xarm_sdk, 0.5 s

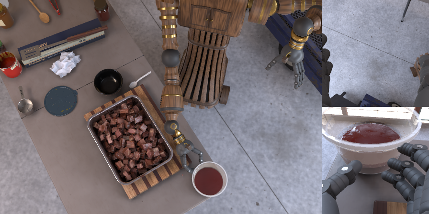R 798 106 918, 62 71 -34, 77 -63 10, 37, tips 0 -29 144, 23 39 147, 0 25 146, -23 15 146. L 415 371 1319, 50 -2 -87, -43 -87 -23, 126, tips 0 76 145, 23 -74 147, 0 -74 147, -23 -74 147. Camera 1275 71 2868, -35 -10 -93, -25 97 -1
right.set_servo_cartesian([798.3, 106.3, 917.6, 163.1, -69.2, 66.7])
right.set_gripper_position(247)
right.move_thumb(0.0, -28.9, 144.0)
right.move_index(23.0, 38.9, 146.6)
right.move_middle(0.0, 25.4, 146.2)
right.move_ring(-23.0, 15.3, 145.8)
left.set_servo_cartesian([415.1, 371.0, 1319.2, -165.1, -26.2, -32.9])
left.set_gripper_position(850)
left.move_thumb(0.0, 75.8, 144.9)
left.move_index(23.0, -74.1, 146.5)
left.move_middle(0.0, -74.1, 146.5)
left.move_ring(-23.0, -74.1, 146.5)

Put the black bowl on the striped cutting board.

right.set_servo_cartesian([798.7, 108.3, 917.3, 163.2, -69.2, 66.7])
right.set_gripper_position(152)
right.move_thumb(0.0, -22.1, 144.9)
right.move_index(23.0, 40.2, 147.1)
right.move_middle(0.0, 17.2, 146.5)
right.move_ring(-23.0, 7.2, 146.9)
left.set_servo_cartesian([415.4, 371.9, 1319.0, -165.1, -26.2, -32.8])
